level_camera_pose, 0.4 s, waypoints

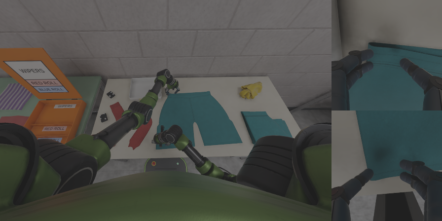R -29 782 159, 1 100 0, 100 -1 1, 43, tips 0 -31 146, 12 29 146, -12 29 146. L 54 784 589, -1 100 6, 100 0 9, 43, tips 0 31 145, 12 -30 146, -12 -30 146. Base. Head 0 62. Camera 1629, 0 88 47, 100 0 0
R493695290501600500600499501043t500500500i500500500m500500500 L514696397499600506600500509043t500500500i500500500m500500500 B500500500 E500500

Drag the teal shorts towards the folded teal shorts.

R492702289500600500600500501044 L514702396500600507600500509044
